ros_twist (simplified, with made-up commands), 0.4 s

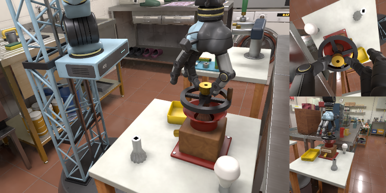R 618 -278 1070, 0 0 -100, -84 55 0, 33, tips 0 -29 176, 30 95 176, 0 28 178, -30 100 175. Camera 647 -838 1357, -31 81 -50, 95 31 -8

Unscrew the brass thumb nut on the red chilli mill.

twist: {linear: {x: -0.001, y: 0.000, z: 0.000}, angular: {x: 0.01, y: 0.00, z: -1.58}}
gripper: {position: 0.043}
thumb: {thumb_x: 0.000, thumb_y: -0.011, thumb_z: 0.000}
index: {index_x: 0.000, index_y: 0.051, index_z: -0.030}
middle: {middle_x: 0.000, middle_y: 0.013, middle_z: 0.000}
ring: {ring_x: 0.000, ring_y: 0.043, ring_z: -0.029}
